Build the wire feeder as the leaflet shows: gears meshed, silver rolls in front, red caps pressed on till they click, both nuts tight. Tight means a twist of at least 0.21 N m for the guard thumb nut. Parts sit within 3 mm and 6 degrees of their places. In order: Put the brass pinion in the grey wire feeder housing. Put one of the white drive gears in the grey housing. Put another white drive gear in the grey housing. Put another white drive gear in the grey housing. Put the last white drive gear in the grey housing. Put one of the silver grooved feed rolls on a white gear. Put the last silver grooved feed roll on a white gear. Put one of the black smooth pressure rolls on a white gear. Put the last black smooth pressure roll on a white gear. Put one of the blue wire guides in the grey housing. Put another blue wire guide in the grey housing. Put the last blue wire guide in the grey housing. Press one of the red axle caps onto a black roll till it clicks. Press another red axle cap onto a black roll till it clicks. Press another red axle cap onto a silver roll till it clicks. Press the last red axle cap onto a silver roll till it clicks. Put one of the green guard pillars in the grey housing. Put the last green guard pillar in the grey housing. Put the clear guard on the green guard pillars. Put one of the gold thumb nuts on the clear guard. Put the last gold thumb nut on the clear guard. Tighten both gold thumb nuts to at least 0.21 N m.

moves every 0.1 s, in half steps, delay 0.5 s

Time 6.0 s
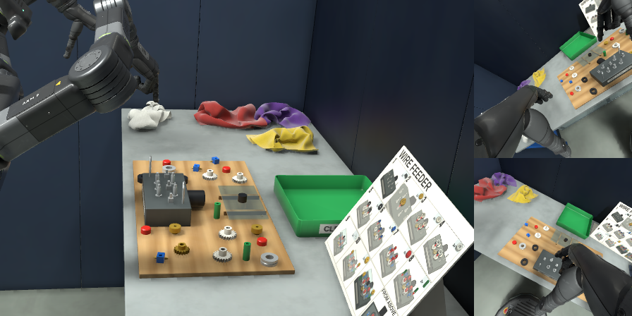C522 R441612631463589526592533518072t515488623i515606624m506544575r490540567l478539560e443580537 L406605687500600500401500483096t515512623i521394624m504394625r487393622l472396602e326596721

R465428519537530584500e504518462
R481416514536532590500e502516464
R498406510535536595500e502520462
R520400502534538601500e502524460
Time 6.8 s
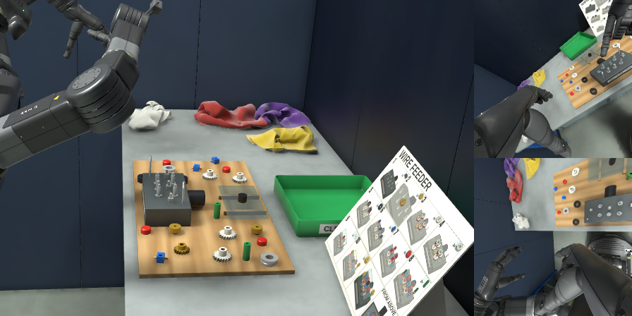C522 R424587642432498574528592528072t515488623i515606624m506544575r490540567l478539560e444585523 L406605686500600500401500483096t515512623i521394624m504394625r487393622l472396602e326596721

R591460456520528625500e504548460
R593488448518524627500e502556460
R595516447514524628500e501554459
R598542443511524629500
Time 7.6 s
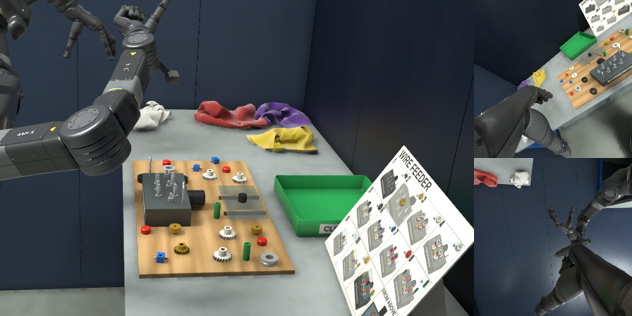C522 R458563632543448574426526562072t515488623i515606624m506544575r490540567l478539560e445600506 L406605686500600500401500483096t515512623i521394624m504394625r487393622l472396602e326596721

R585590418497542589500e494532482
R565592418495540581500e492532480
R546594418492536576500e493530484
R527590420491532572500e493524486
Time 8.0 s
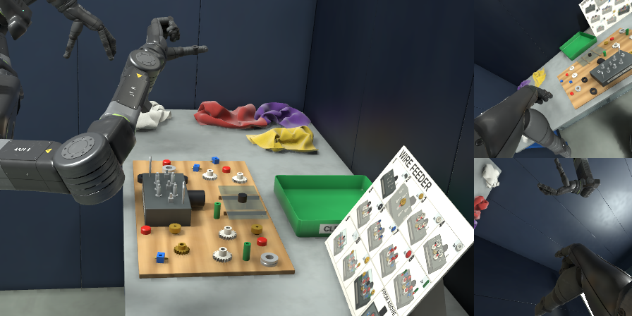C522 R481580618581502558446466577072t515488623i515606624m506544575r490540567l478539560e443610499 L406605686500600500401500483096t515512623i521394624m504394625r487393622l472396602e326596721

R510586422491530570500e491518486
R495582427490526565500e491520486
R486574432489522561500e492520488
R478564438488518555500e494518491
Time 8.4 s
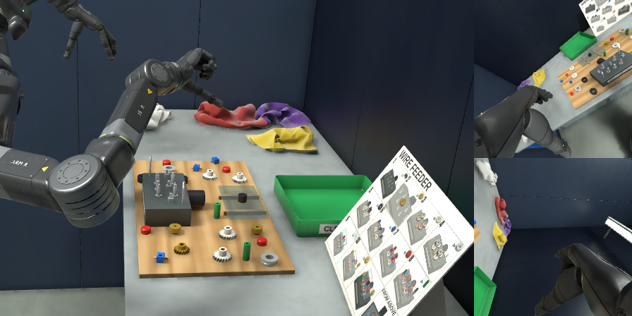C522 R496602601577554534496451587072t515488623i515606624m506544575r490540567l478539560e442617495 L406605686500600500401500483096t515512623i521394624m504394625r487393622l472396602e326596721

R471556443489516551500e494516491
R468546450490514545500e493510492
R467540454489512541500e493510492
R470530461491508535500e495508495
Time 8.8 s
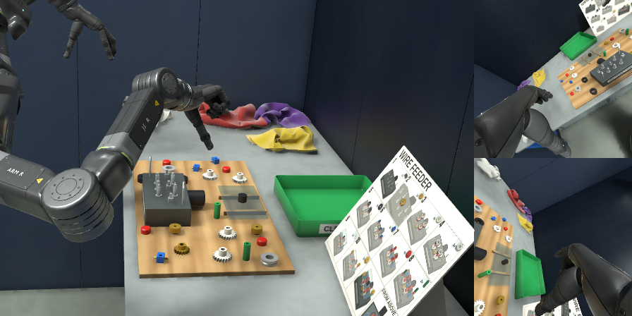C522 R495620586549585517532464588072t515488623i515606624m506544575r490540567l478539560e440622491 L406605686500600500401500483096t515512623i521394624m504394625r487393622l472396602e326596721

R472526467492506529500e497510495
R477518473493506523500e497506495
R480512477494504517500e497504495
R485506485497502514500e498502498
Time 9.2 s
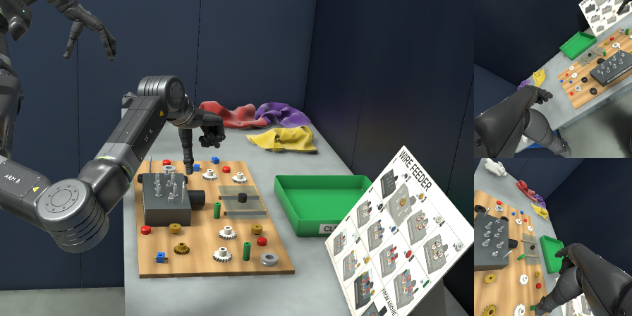C522 R488631575520598506549484586072t515488623i515606624m506544575r490540567l478539560e438624489 L406605686500600500401500483096t515512623i521394624m504394625r487393622l472396602e326596721

R491504492
hold
hold
hold
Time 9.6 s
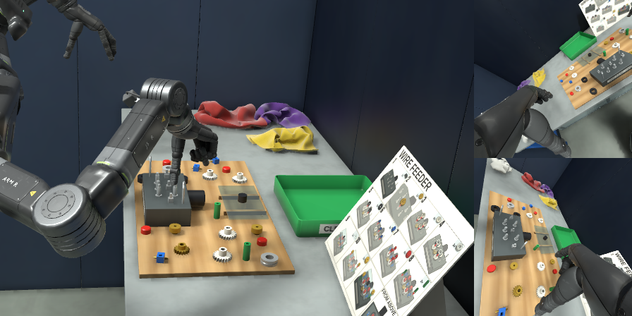C522 R483636569503600501554497584072t515488623i515606624m506544575r490540567l478539560e437626488 L406605686500600500401500483096t515512623i521394624m504394625r487393622l472396602e326596721

hold
hold
R498496498
hold
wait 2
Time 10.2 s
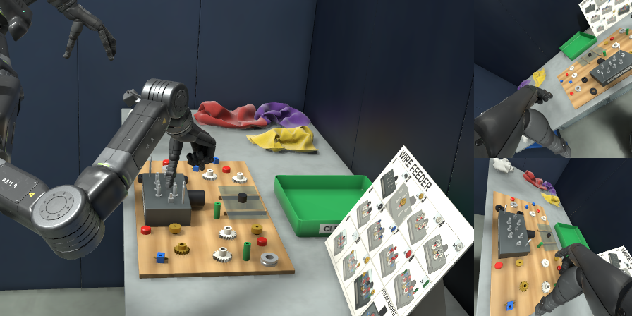C522 R482636568500600500555500584072t515488623i515606624m506544575r490540567l478539560e437626488 L406605686500600500401500483096t515512623i521394624m504394625r487393622l472396602e326596721

hold
Li499500500m500508500r500503501
Li497500500m500530494r500525500l501510505
Li495500500m501553474r501555484l504540505
Li495500500m502551453r502559458l507562483
Lm502530457r502538446l506552457
Lr502513462l503524456
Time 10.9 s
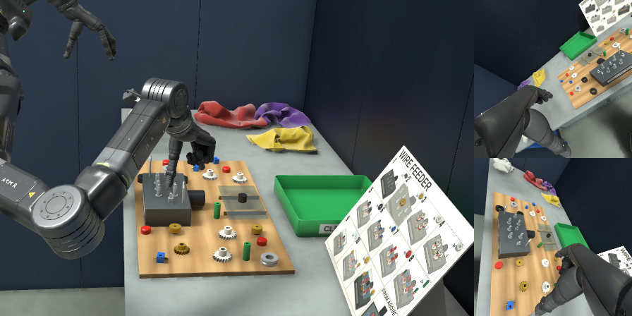C522 R481636568500600500554500584072t515488623i515606624m506544575r490540567l478539560e437626488 L406605686500600500401500483096t515512623i521394624m504395625r487394622l472396602e326596721

Ll500503473
Lr500500496l500500493
Lm500500499l501500498
Ll501500498
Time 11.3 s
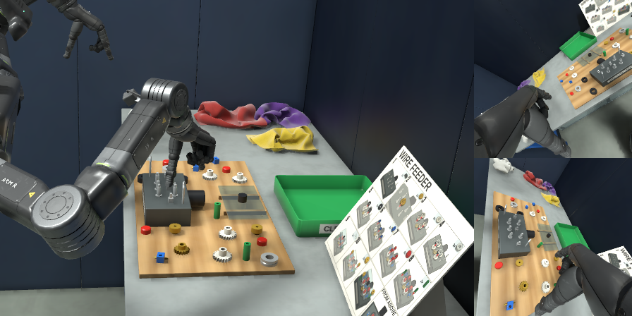C522 R481636568500600500554500584072t515488623i515606624m506544575r490540567l478539560e437626488 L406605686500600500401500483072t515512623i515395624m506455582r489459583l478458587e326596721

L502496502498500498500l501500498
L507492508497500495500l500500499
L513488517495502493500l500499499
L519486527494504491500
L525482536490504488500
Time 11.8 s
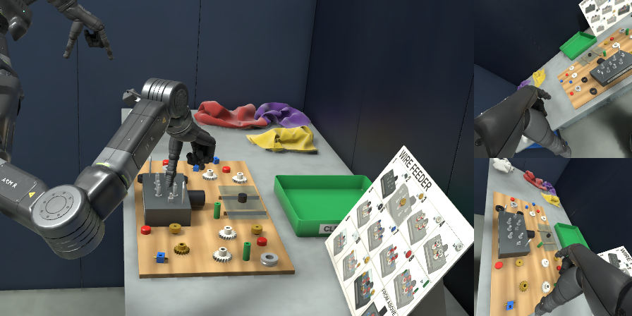C522 R481636568500600500555500584072t515488623i515606624m506544575r490540567l478539560e437626488 L406605686500600500401500483072t515512623i515395624m506456574r490460567l479462561e326596721

L532482544487504485500
L540482553487502483500
L546486561486504481500
L554490565486504481500
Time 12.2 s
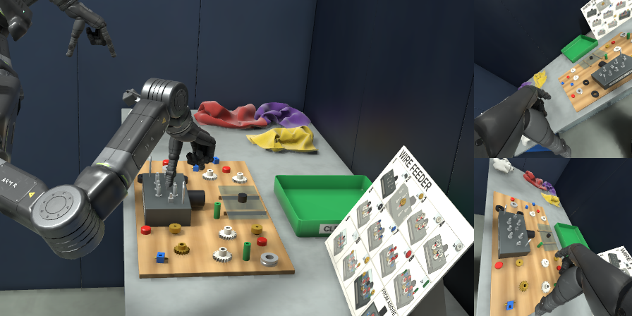C522 R481636568500600500554500584072t515488623i515606624m506544575r490540567l478539560e437626488 L409603690505600497401504484072t515512623i515395624m506456574r490460566l479461560e328600723

L565500569483504482500
L575508569485504485500e574568518
L584518565486504487500e588568511
L596528557488506489500e598564502
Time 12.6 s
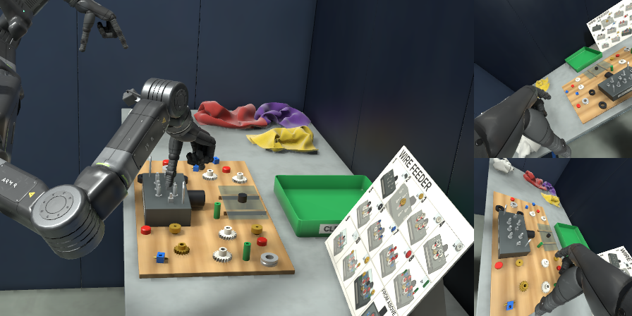C522 R481636568500600500554500584072t515488623i515606624m506544575r490540567l478539560e437626488 L417600700516598487402514486072t515512623i515395624m506456574r490460566l479461559e335611728

L607540543490508492500e606558494
L618548529491508496500e610554485
L625554510494510499500e618546474
L629556491498512502500e620538464
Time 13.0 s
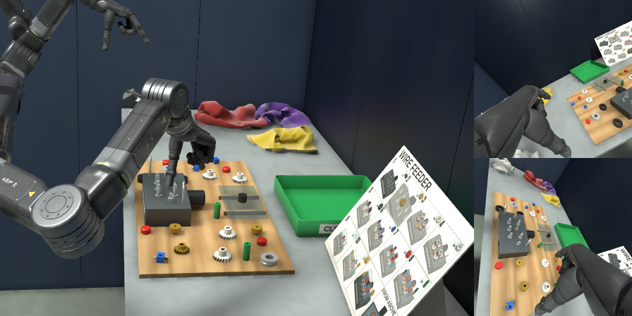C522 R481636568500600500555500584072t515488623i515606624m506544575r490540567l478539560e437626487 L432602714526593475404524487072t515512623i515395624m506456574r490460566l479461559e350625732

L631558469502514502500e618528456
L629556450507516506500e614516447
L623552432511518506500e611506440
L616548416514520509500e607498431
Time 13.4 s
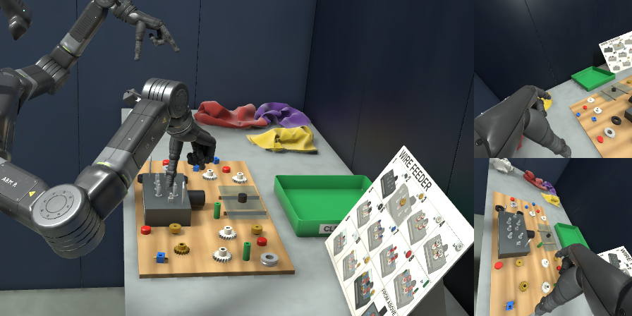C522 R482636568500600500555500584072t515488623i515606624m506544575r490540567l478539560e437626488 L455611721527590467404526492072t515512623i515395624m506456574r490460566l479461559e373636729

L606542408519520508500e597490429
L595536402521520509500e588484425
L581528401523520507500e577480426
L568522402523518505500e566478428
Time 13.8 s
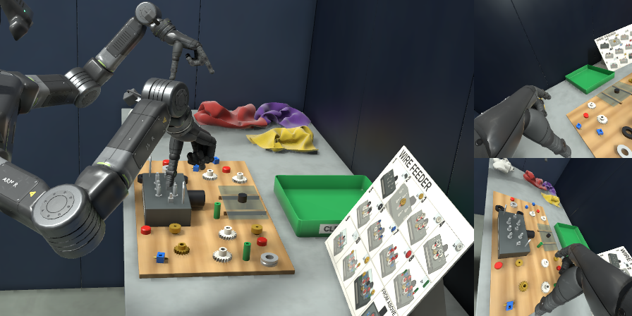C522 R482636568500600500555500584072t515488623i515606624m506544575r490540567l478539560e437626487 L482623713519592466402521504072t515512623i515395624m506456574r490460566l479461559e397639719

L556518408523518505500e558478431
L544512417522516505500e547476434
L533508429520514504500e537478442
L526504438518512502500e529480451
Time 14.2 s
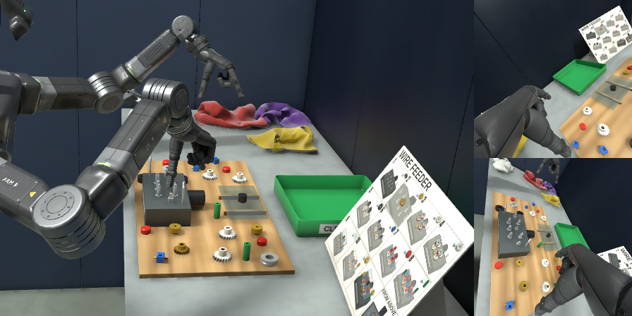C522 R482636568500600500555500584072t515488623i515606624m506544575r490540567l478539560e437626487 L502632695508597477403513521072t515512623i515395624m506456574r490460566l479461559e415636705

L516504452516510501500e522486462
L511500466512508501500
L506500481
L502498492502502500500
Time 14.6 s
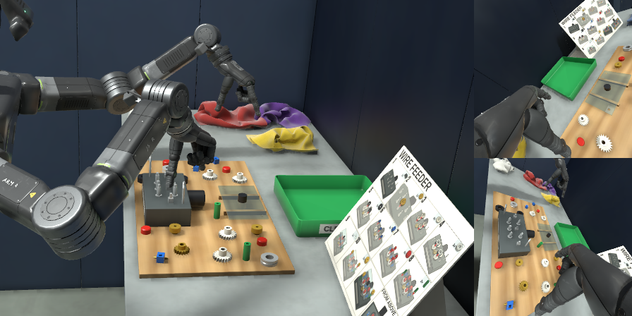C522 R482636568500600500554500584072t515488623i515606624m506544575r490540567l478539560e437626487 L512635678501600491406504534072t515512623i515395624m506456574r490460566l479461559e426631692

hold
hold
R498498502
hold
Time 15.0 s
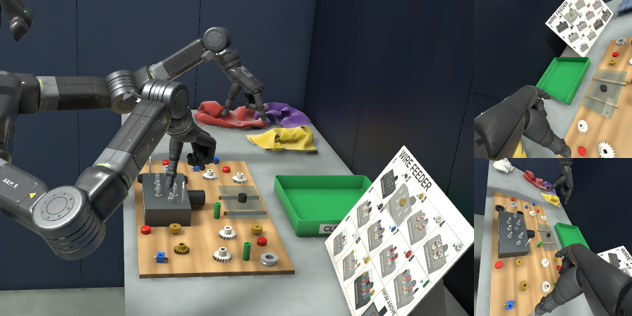C522 R482636568500600500555500584072t515488623i515606624m506544575r490540567l478539560e437626487 L516636671500600500408500539072t515512623i515395624m506456574r490460566l479461559e429629686

hold
hold
L494496501
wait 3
L498498502
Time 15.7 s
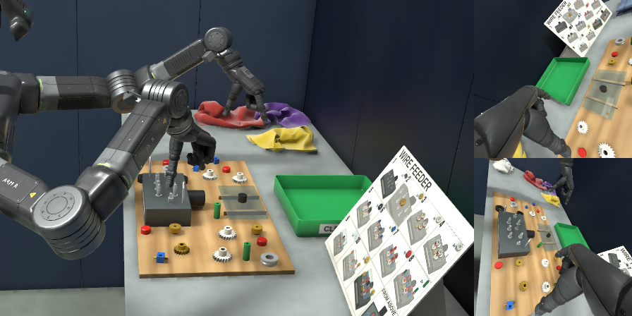C522 R482636568500600500555500584072t515488623i515606624m506544575r490540567l478539560e437626487 L516636671500600500408500540072t515512623i515395624m506456574r490460566l479461559e429629685

hold
Li500502501
R498502502t500506501i500495501 L498500502t500494502i500512502
R498508502t500511501i500489501 L496506501500500498500t500489501i500517501
R498516500t500511501i500489501 L496516499t500489501
R498520500t500512500i500488500 L498522500t500489500i500510500
R498526500t500513500i500486500 L498526502t500489500i500511500
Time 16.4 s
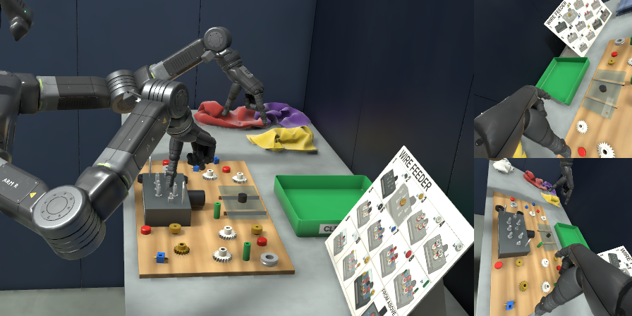C522 R482636568500600500554500584072t515488623i515606624m506544575r490540567l478539560e437626487 L515636671500600500408500540072t515512623i515395624m506456574r490460566l479461559e429629686

R498530500t500513500i500487500 L498530502t500488500i500513500
R498532502498502500500t500513500i500487500 L498532502t500489500i500512500
R496534501t500512500i500488500 L498532502t500490500i500507500
R496532501t500510500i500490500 L498532502t500490500i500505500
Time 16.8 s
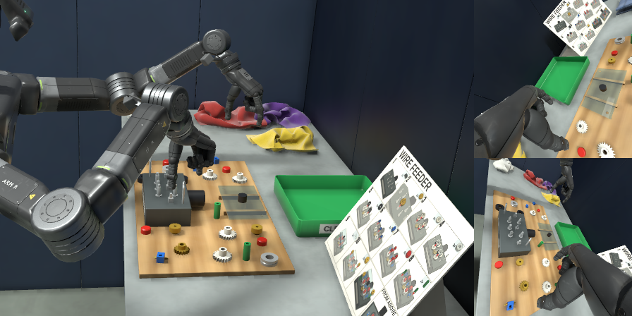C522 R482639568500600500554500584053t515500624i516592625m506544575r490540567l478539560e436628487 L515639671500600500408500540050t515500625i515412625m506456574r490460566l479461559e429632686

R498532500t500508500i500496500 L498532500t500491500i500504500
R498532502t500502500i500497500 L498532500t500499500i500504500
R498532502t500502500 L498532500t501489498i502515497m500500498r500500498l500500498
R498532500t500506499i500492499m500500499r500501499l501500499 L498532500t500496500i500501500m499500500r501500500l500501500
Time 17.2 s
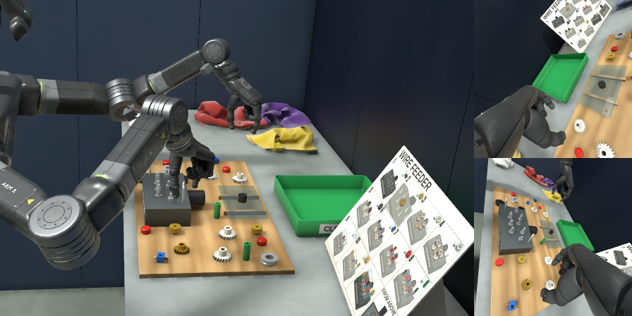C522 R482646568500600499555500583028t515516624i516575625m506544575r490540567l478539560e435630485 L515646671500600500408500539030t515486625i515427625m506456574r490460566l479461559e427637687

R498532500t500502500i499499500l501500500 L498532500t500490498i500507498m500500499r500500499l500500499
R498532500t500507499i500494499l500500499 L498532502t499502500i498493501m500500501r500500501l500500501
R498532502t500498500i500503500m500500501l500500501 L496532501i499495501
R498534502 L498532502t500504501
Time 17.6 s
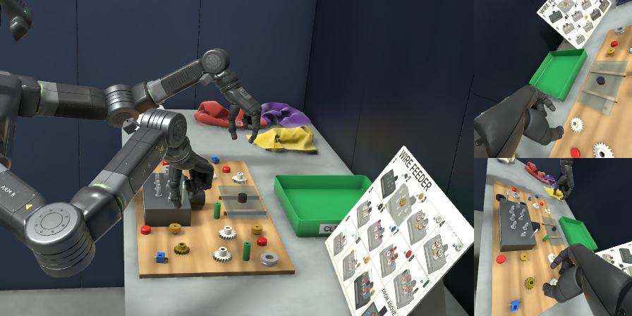C522 R481653568500600499555500583019t515523624i516570625m506544575r490540567l478539560e434633484 L515653671500600500408500539019t515479624i516434625m506456574r490460566l479461559e426641688

R498534502 L498532500
R498532500i499502501 L498532502
R498532500 L498532502
R498528500 L498528502
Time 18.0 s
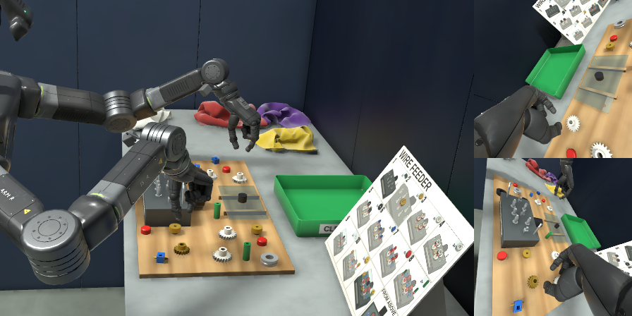C522 R482660568500600500555500583011t515528624i516565625m506544574r490541566l479539559e432636483 L515660671500600500408500540014t515474624i515433625m506456574r490460566l478461559e425646688

R498524502 L498524500
R498518500 L498518500
R498514500 L498514502
R498508500 L498508502
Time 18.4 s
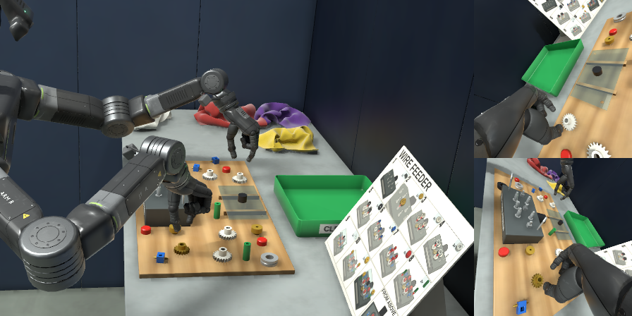C522 R482667568500600499555500583017t515524624i515570626m506544575r490541566l479539560e431639482 L515667671500600500408500540017t515476624i515431625m506456574r490460566l478461559e423650688

R498504502
hold
hold
hold
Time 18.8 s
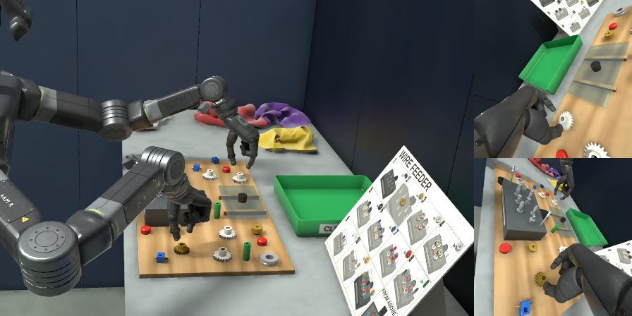C522 R482672568500600500555500583017t515524624i515570626m506544575r490541566l479539560e430641482 L515671671500600500408500540017t515476624i515431625m506456574r490460566l478461559e422652688

hold
R498496502
hold
R496496501
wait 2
R498500502
R500510500
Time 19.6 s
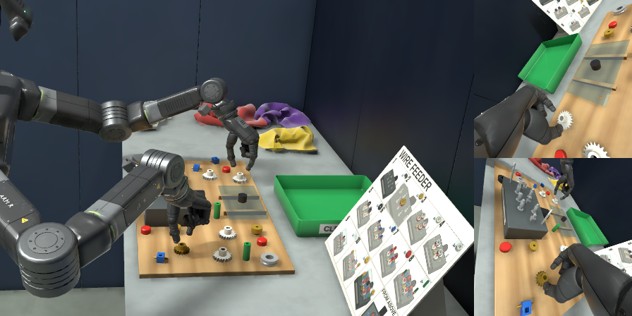C522 R481673568500600500555500583017t515524624i515570626m506544575r490541566l479539560e430641482 L515672671500600500408500540017t515476624i515431625m506456574r490460566l478461559e422652688

R498522500
R498530498502500500500
R498528500
R498518500500500500500
hold
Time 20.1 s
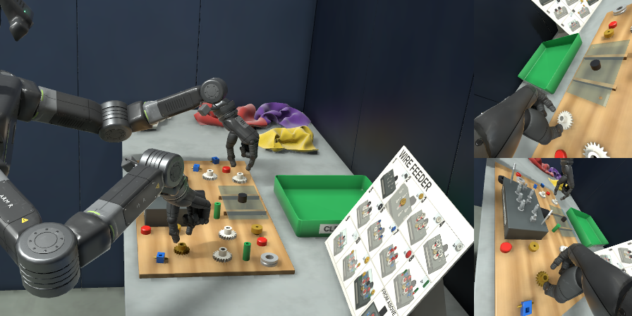C522 R481673568500600500555500583017t515524624i515570626m506544575r490541566l479539560e430641482 L515672671500600500408500540017t515476624i515431625m506456574r490460566l478461559e422652688

hold
Rt500502500i500495499
Rt500504501i500493500
hold
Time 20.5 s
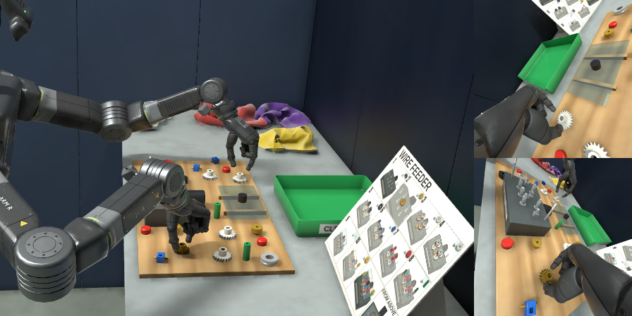C522 R481679568500600500555500583017t515524624i515570626m506544575r490541566l479539560e428644481 L515672671500600500408500540017t515476624i515431625m506456574r490460566l478461559e422652688

Rt500504500i501495500
Rt500506500i501493500
Ri501493500
Rt500505500i500499500
Rt501505498i501493497m500500499l500500499
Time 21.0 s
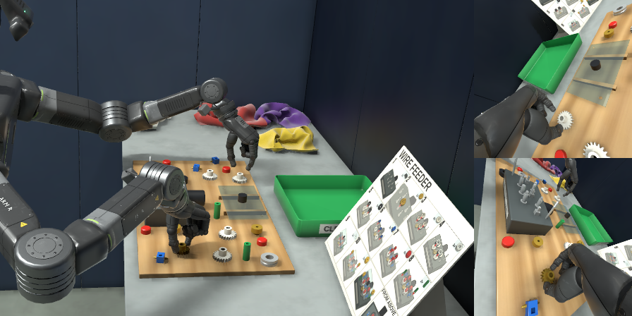C522 R481679568500600500555500583013t515527625i515565626m506544575r490541566l479539560e428644481 L515672671500600500408500540017t515476624i515431625m506456574r490460566l478461559e422652688

R498498500t501510496i502488495m500500497r500500497l500500497 L498498500
R498480502t501514495i502483494l501500497e506488501
R497458505t501513496i502486495m500500497r500500497e509480504
R492434517t501512497i502487496m500500497r500500497l501501497
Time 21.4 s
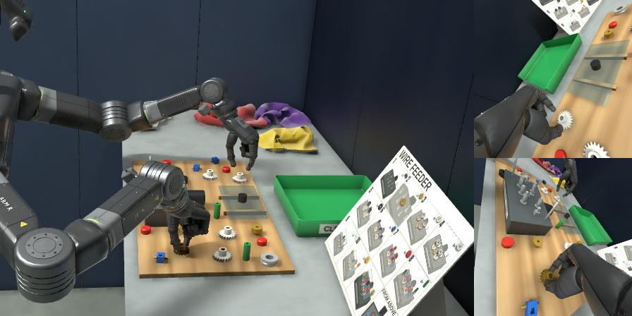C522 R481679568500600500555500583007t515530625i516562627m506544575r490541566l479539560e428644481 L515672671500600500408500540017t515476624i515431625m506456574r490460566l478461559e422652688

R487424534500498500500t500499501i500501501m500500497
R479424559t500499500i500501501m500500497r500500497l500500498
R476432575t499498502i499504503m500499505r500500505l500499505
R480458555t499500501i499502502l500499505
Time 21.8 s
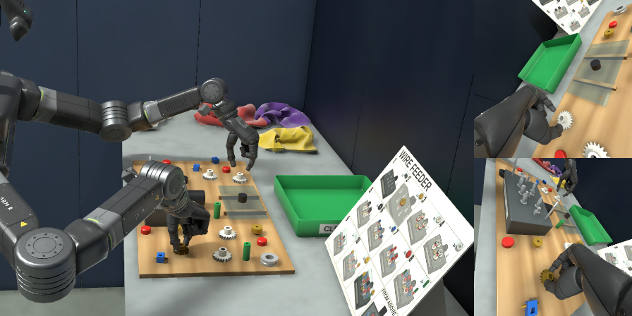C522 R481677568500600500555500583003t515533624i516558625m506544572r490540563l479539557e429641482 L515672671500600500408500540017t515476624i515431625m506456574r490460566l478461559e422652688

R489482522i500500501m500500505
Rt500504501i501496500
hold
Rt500504500i500497500
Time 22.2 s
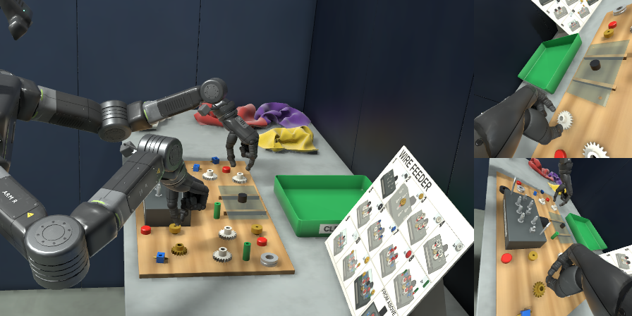C522 R478663576500600500554500584000t516538623i517552624m506544569r490540560l479540555e437637489 L515672671500600500408500540017t515476624i515431625m506456574r490460566l478461559e422652688

Ri500496499
R500492492500504500500t501500499i500499499
R503484478500508498500t501493500i499510502
R507496457500512498500t500487500i498516501
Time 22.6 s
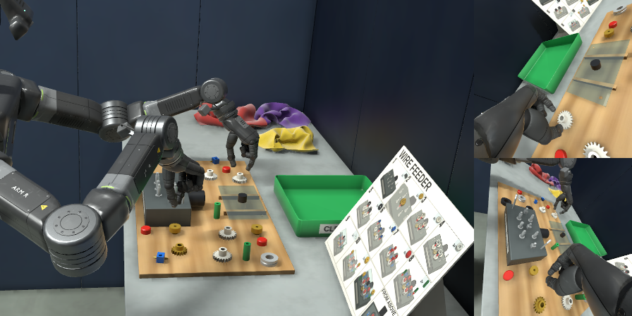C522 R476659581500600500554500584000t515539625i517553626m506544575r490540566l479539560e439637491 L515672671500600500408500540017t515476624i515431625m506456574r490460566l478461559e422652688

R513524439500514500500t500487500i498518500
R513548439500514500500i499512499
R510560453500514500500i500506499
R503556474500514500500
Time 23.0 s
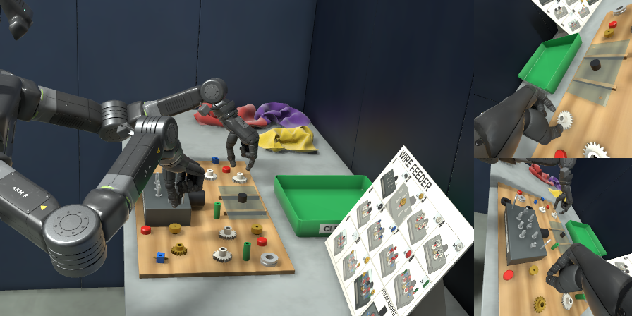C522 R477658580500600500556500583000t515538625i517551625m506544575r490540566l479539560e438636490 L515672671500600500408500540017t515476624i515431625m506456574r490460566l478461559e422652688

R500550490500512500500
R498530500
hold
hold
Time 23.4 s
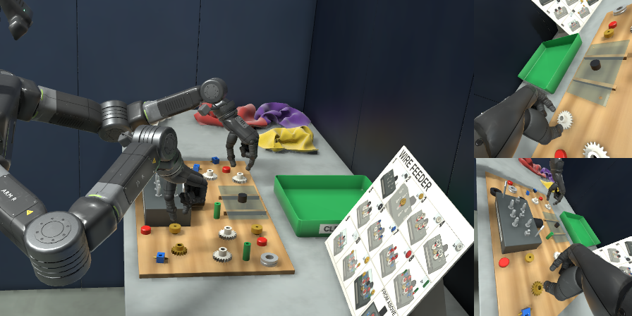C522 R480664569500600500563500577016t515525625i515568626m506544575r490540566l479539560e430639482 L515672671500600500408500540017t515476624i515431625m506456574r490460566l478461559e422652688

hold
R498508500
R498522500498500500500
R498528500
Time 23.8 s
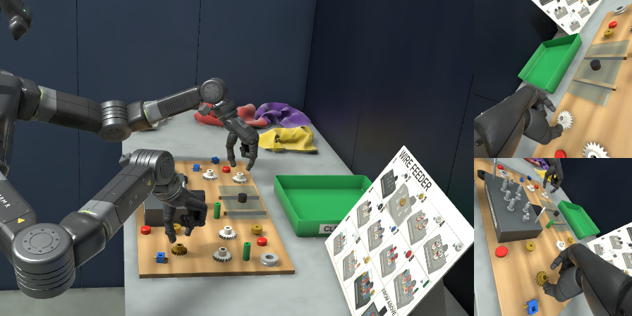C522 R480673567500600500568500573017t515525625i515569626m506544575r490540566l479539560e428641480 L515672671500600500408500540017t515476624i515431625m506456574r490460566l478461559e422652688

R498526502
R498516502
hold
hold
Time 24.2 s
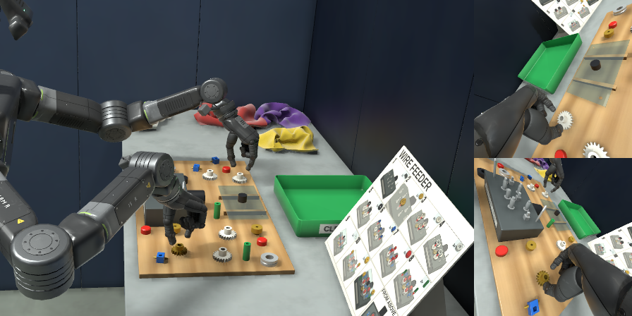C522 R480675566500600500568500573017t515525625i515569626m506544575r490540566l479539560e428642480 L515672671500600500408500540017t515476624i515431625m506456574r490460566l478461559e422652688

Rt500504500i500496500
Rt500506500i500494500
Rt500506500i500494500
Rt500505500i500494500
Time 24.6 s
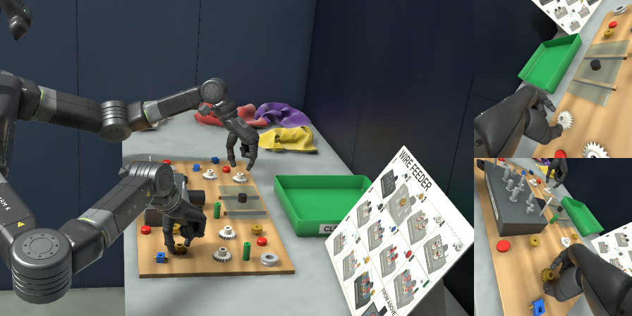C522 R480679567500600500568500573017t515525625i515569626m506544575r490540566l479539560e427643480 L515672671500600500408500540017t515476624i515431625m506456574r490460566l478461559e422652688

Rt500505500i501493500
Rt500505500i501493500
Rt500502499i501496499
Rt500507498i501491497m500500499r500500499l500500499
Rt501512496i502486495m500500497r500500497l500500497
Rt501516495i502482494l501500497
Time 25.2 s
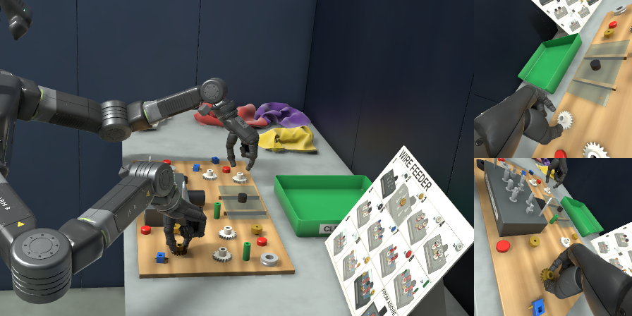C522 R480679567500600500568500573007t515531625i515563626m506544575r490540566l479539560e427643480 L515672671500600500408500540017t515476624i515431625m506456574r490460566l478461559e422652688

Rm500500497r500500497
Rm500500497r500500497l501501497
Rt501514495i503485494r500500498l500500498
Rt500507498i501492497m500500501r500500501l500500501
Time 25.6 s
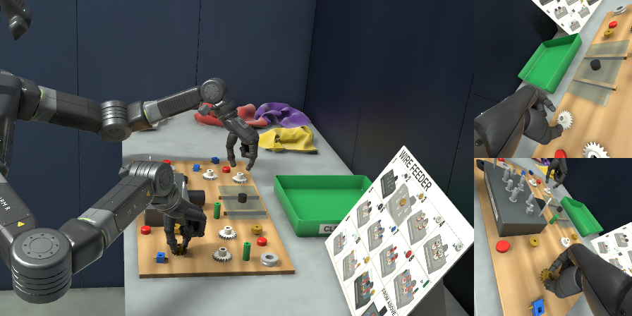C522 R480679567500600500568500573007t515531625i516562626m506544574r490540565l479539559e427643480 L515672671500600500408500540017t515476624i515431625m506456574r490460566l478461559e422652688

Rt500499499i500502499r500499503l500500503
Rt500495500i499507500l500500503
Rt500495500i499508500m500500502r500500502
Ri499507500r500500502l500500502
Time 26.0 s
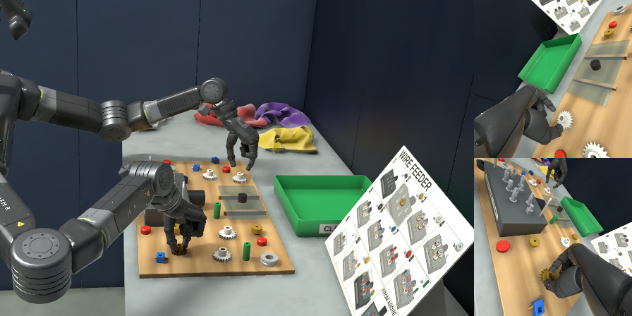C522 R480679567500600500568500573006t515531625i515561626m507544570r490540561l479540555e427643480 L515672671500600500408500540017t515476624i515431625m506456574r490460566l478461559e422652688

Rt500499500i500502500m500500502
Rr500500501
Ri500499500
R498496500
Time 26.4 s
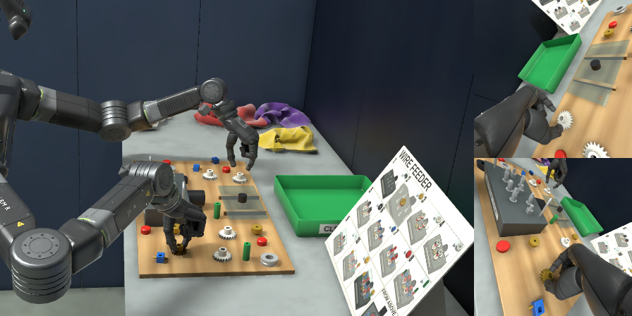C522 R480679567500600500568500573011t515528624i515565625m507544572r490540564l479539558e427643480 L515672671500600500408500540017t515476624i515431625m506456574r490460566l478461559e422652688

Rt500505500i500496500
hold
Ri500496500
Rt500504500i500496500
Rt500504500i501496500
Rt500501500i500499500
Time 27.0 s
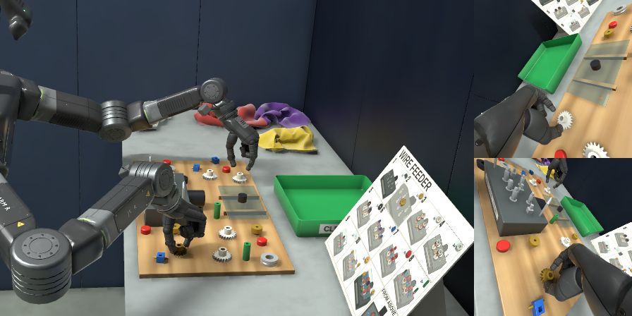C522 R480679566500600500568500573012t515528624i515566625m507544574r490540566l479539560e427643480 L515672671500600500408500540017t515476624i515431625m506456574r490460566l478461559e422652688

Rt501506498i501495498m500500499r500501499l500500499
Rt501508497i501493497m500500497r500500498l500500497
Rt501511497i502490497r500500497
Ri501490498m500500497r500500497
R498498502t501512496i502489497m500500497r500500497l501501498
Rt501513496i502488496m500500497r500500497l501501498
